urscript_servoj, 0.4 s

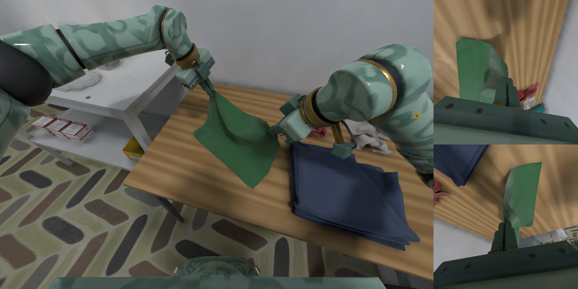R joints 75 45 -47 137 -159 127 165, 467 -158 962, 45 21 -87, -67 72 -18, 2. L joints 112 18 -96 69 -93 75 71, 654 22 960, 19 -43 -88, 65 -62 44, 2. Torso joints 219. Base. Head 0 52. Camera 195 0 1245, 62 0 -79, 0 -100 0
servoj([1.3174, 0.7931, -0.8264, 2.3916, -2.7792, 2.2147, 2.8770]) # right
rq_move(250) # right
servoj([1.9620, 0.3210, -1.6772, 1.1961, -1.6227, 1.3011, 1.2341]) # left
rq_move(251) # left
set_torso([0.219])
set_base([0.000, 0.000, 0.0000])
set_head([0.0002, 0.9065])

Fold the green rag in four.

servoj([1.1523, 0.8671, -0.7648, 2.3042, -2.7632, 2.0291, 2.8015]) # right
rq_move(252) # right
servoj([1.8714, 0.2120, -1.6715, 1.0572, -1.6650, 1.1663, 1.2480]) # left
rq_move(255) # left
set_base([0.000, 0.000, 0.0004])
